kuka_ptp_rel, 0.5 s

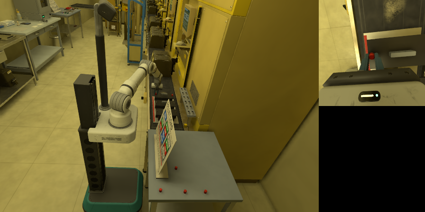R joints -67 69 61 8 40 151, 333 685 61, -1 21 -98, 100 1 0, 16. Torso joints 611. Base. Camera 209 -997 1048, 9 82 -56, 99 -3 10

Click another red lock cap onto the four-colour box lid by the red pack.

PTP_REL {A1 0.05, A2 1.03, A3 -0.90, A4 0.20, A5 -0.18, A6 -0.19}
GRIP(8.4)
